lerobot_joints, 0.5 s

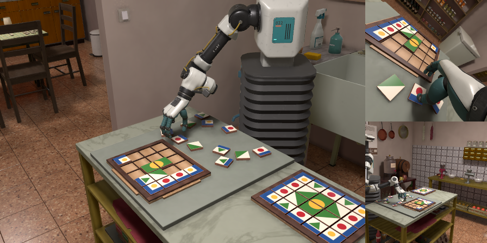R joints -5 39 117 6 -88 63, 394 -446 72, 0 0 -100, 65 -76 0, 60, tips 15 9 124, 24 84 126, 6 84 125, -10 40 66, -21 39 59. Torso joints 369. Base. Camera 1665 -304 751, -89 -8 -45, -7 100 -3
{"j1.pos": -5.3, "j2.pos": 39.2, "j3.pos": 117.1, "j4.pos": 6.4, "j5.pos": -88.3, "j6.pos": 63.0, "grip.pos": 63, "thumb_x.pos": 15.1, "thumb_y.pos": 9.3, "thumb_z.pos": 124.2, "index_x.pos": 24.1, "index_y.pos": 84.5, "index_z.pos": 125.5, "middle_x.pos": 6.2, "middle_y.pos": 84.5, "middle_z.pos": 125.4, "ring_x.pos": -9.7, "ring_y.pos": 40.0, "ring_z.pos": 65.9, "little_x.pos": -21.0, "little_y.pos": 39.0, "little_z.pos": 59.4, "t1.pos": 368.8, "forward.pos": 0.0, "left.pos": 0.0, "turn_left.pos": 0.0}

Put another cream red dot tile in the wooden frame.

{"j1.pos": -12.0, "j2.pos": 39.9, "j3.pos": 119.9, "j4.pos": 4.8, "j5.pos": -85.2, "j6.pos": 66.4, "grip.pos": 63, "thumb_x.pos": 15.2, "thumb_y.pos": 9.6, "thumb_z.pos": 124.2, "index_x.pos": 24.1, "index_y.pos": 84.3, "index_z.pos": 125.5, "middle_x.pos": 6.2, "middle_y.pos": 85.2, "middle_z.pos": 125.4, "ring_x.pos": -9.8, "ring_y.pos": 39.9, "ring_z.pos": 65.8, "little_x.pos": -21.6, "little_y.pos": 39.0, "little_z.pos": 59.3, "t1.pos": 368.8, "forward.pos": -0.1, "left.pos": 0.0, "turn_left.pos": 0.0}
